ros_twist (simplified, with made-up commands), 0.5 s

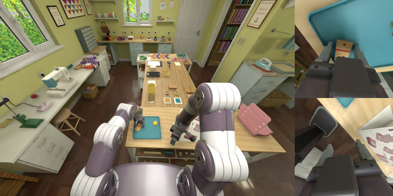R 320 -191 202, 0 0 -100, 83 -56 0, 75. L 529 76 18, -1 0 -100, -44 -90 0, 69. Base. Camera 26 -1 878, 72 0 -70, 0 -100 0

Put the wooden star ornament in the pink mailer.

right_twist: {linear: {x: 0.000, y: 0.000, z: 0.000}, angular: {x: 0.00, y: 0.00, z: 0.00}}
right_gripper: {position: 0.075}
left_twist: {linear: {x: 0.000, y: 0.000, z: 0.001}, angular: {x: 0.00, y: 0.00, z: 0.00}}
left_gripper: {position: 0.024}
cmd_vel: {linear: {x: 0.000, y: 0.000}, angular: {z: 0.000}}
